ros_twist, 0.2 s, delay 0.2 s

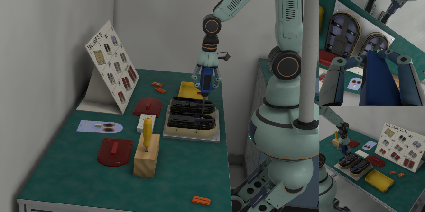R 278 27 199, 0 4 -100, -1 100 4, 36, tips 0 -21 143, 29 8 145, -21 16 145. Base. Camera 321 1789 871, 7 -91 -40, -99 -10 6

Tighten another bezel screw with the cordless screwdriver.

twist: {linear: {x: 0.003, y: 0.002, z: -0.025}, angular: {x: 0.03, y: -0.03, z: 0.00}}
gripper: {position: 0.021}
thumb: {thumb_x: 0.000, thumb_y: 0.000, thumb_z: 0.000}
index: {index_x: -0.007, index_y: 0.006, index_z: -0.004}
middle: {middle_x: -0.005, middle_y: -0.006, middle_z: -0.001}
cmd_vel: {linear: {x: 0.000, y: 0.000}, angular: {z: 0.00}}
